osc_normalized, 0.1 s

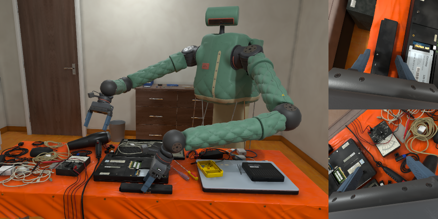R 945 -97 171, 49 18 -85, 35 -94 0, 110. L 938 299 31, 36 -36 -86, -71 -71 0, 63. Camera 1463 961 530, -66 -71 -23, -74 68 2

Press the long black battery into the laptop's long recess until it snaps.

[0.000, 0.000, 0.000, 0.000, 0.000, 0.000, -1.00, 0.000, 0.000, 0.000, 0.000, 0.000, 0.000, -0.14]
